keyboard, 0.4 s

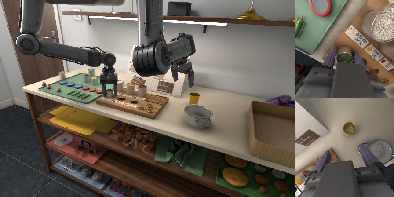R 201 331 910, 25 94 23, 66 0 -75, 94. L -208 446 975, 0 100 0, 100 0 9, 53. Base. Camera 1289, 1 43 90, 100 -3 0

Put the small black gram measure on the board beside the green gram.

L> a6 r32 w7 z7
